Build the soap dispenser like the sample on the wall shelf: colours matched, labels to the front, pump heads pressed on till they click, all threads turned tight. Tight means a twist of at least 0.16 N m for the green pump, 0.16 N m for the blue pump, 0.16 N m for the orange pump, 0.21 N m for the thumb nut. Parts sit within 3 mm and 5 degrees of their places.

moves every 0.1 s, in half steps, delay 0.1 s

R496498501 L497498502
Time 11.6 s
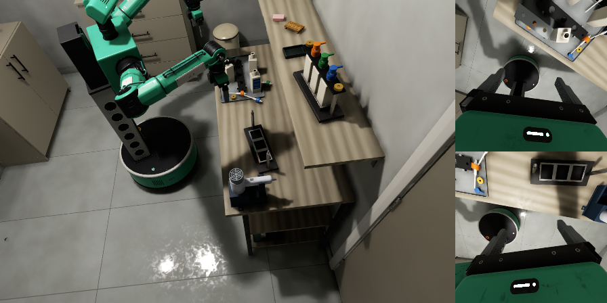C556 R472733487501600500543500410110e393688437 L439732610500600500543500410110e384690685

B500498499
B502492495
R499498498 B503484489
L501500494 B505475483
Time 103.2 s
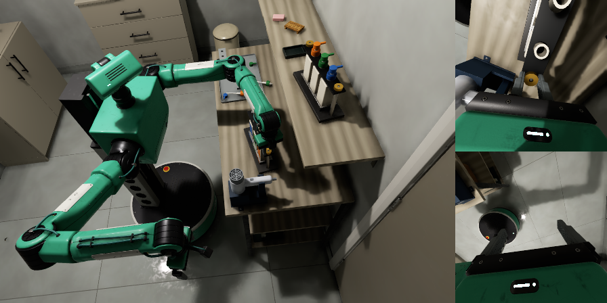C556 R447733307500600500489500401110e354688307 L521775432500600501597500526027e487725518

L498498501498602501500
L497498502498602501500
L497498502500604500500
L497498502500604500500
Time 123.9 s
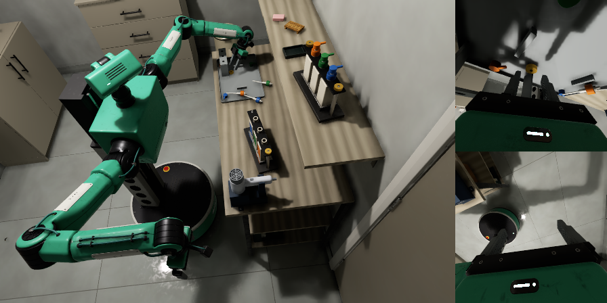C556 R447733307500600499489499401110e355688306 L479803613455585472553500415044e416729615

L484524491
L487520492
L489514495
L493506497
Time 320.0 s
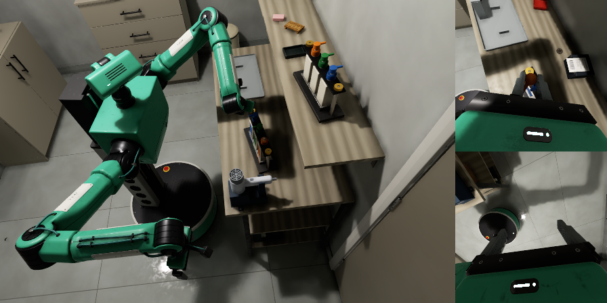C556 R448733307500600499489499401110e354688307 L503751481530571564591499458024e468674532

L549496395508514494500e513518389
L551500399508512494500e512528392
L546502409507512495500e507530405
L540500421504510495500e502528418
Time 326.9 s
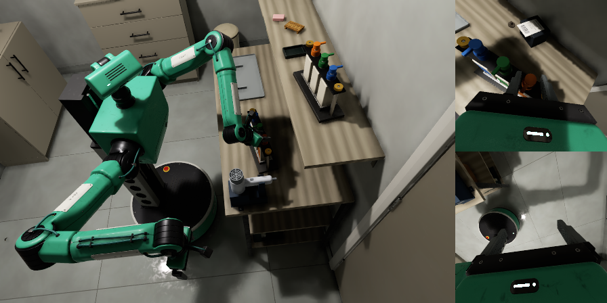C556 R447733307500600500489500401110e354688307 L519764446560568542561495421040e474683504

hold
hold
hold
L497482502
L493464505500500500507
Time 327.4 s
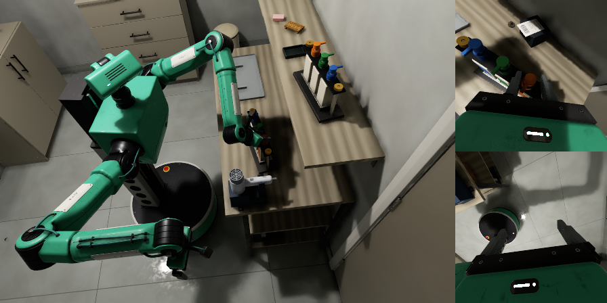C556 R447733307500600500489500401110e354688307 L519765446560568542561495421040e474683504

L476450514
L456444528500500500519e476456529
L434444541e470450538
L421450548500498500508e470452545
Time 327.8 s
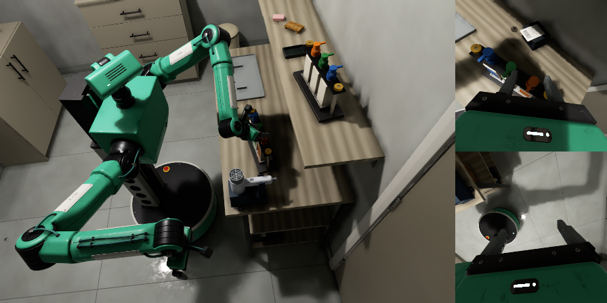C556 R447733307500600500489500401110e354688307 L516757448560568542561495421057e470676508

L426460547
L437468539
L456478528
L473486517
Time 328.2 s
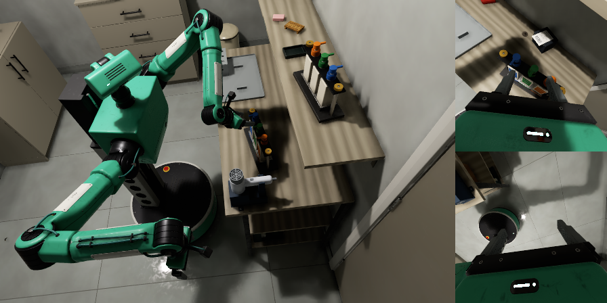C556 R447733307500600500489500401110e354688307 L499746458561568542561495421067e464667518

L487494509
L493496505500500500503
hold
hold
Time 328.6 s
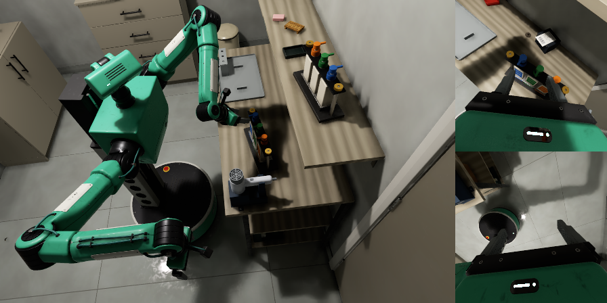C556 R447733307500600500489500401110e354688306 L495744460560568542561495421067e462665520

L500500503
hold
hold
hold
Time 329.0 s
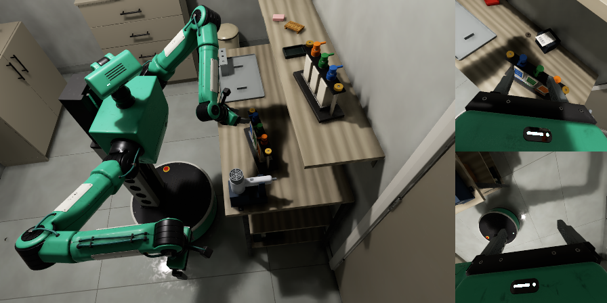C556 R447733307500600500489500401110e354688307 L495744460560568542561495421070e463665520

hold
hold
hold
hold
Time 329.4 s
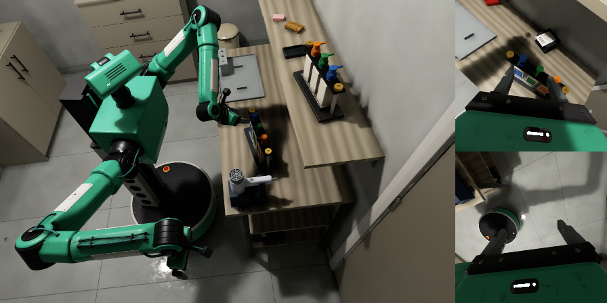C556 R447733307500600500489500401110e354688307 L495744460560568542561495421070e463665520

hold
hold
hold
hold
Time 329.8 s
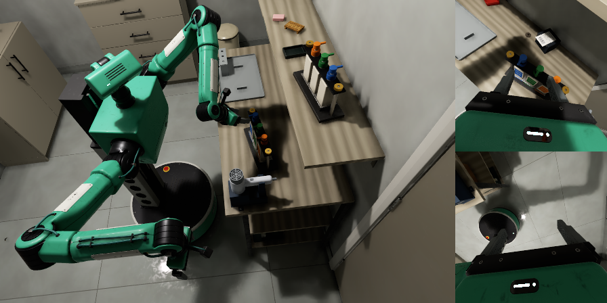C556 R447733307500600500489500401110e354688307 L495744460560568542561495421070e463665520

done
